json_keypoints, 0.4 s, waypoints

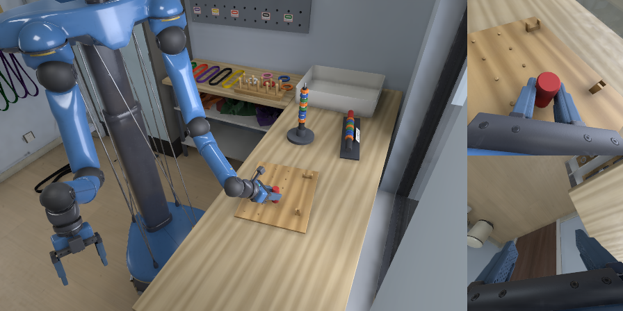R 548 -417 241, 35 -15 -93, 3 99 -15, 94. L 579 302 53, 20 79 -58, 97 -24 0, 31. Base. Camera 1205 -366 1003, -62 47 -63, 64 77 -6
{"right": {"points": [506.5, -399.5, 352.4, 546.6, -473.5, 249.6, 549.8, -360.8, 232.8]}, "left": {"points": [555.3, 206.6, 121.7, 603.5, 295.8, 52.7, 554.2, 307.9, 52.6]}, "base": [0.0, 0.0, 0.000]}

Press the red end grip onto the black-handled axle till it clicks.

{"right": {"points": [506.5, -399.4, 352.4, 546.7, -473.5, 249.7, 549.8, -360.7, 232.9]}, "left": {"points": [554.5, 206.5, 135.5, 587.7, 299.3, 66.3, 568.3, 304.1, 66.3]}, "base": [0.1, -0.1, 0.000]}
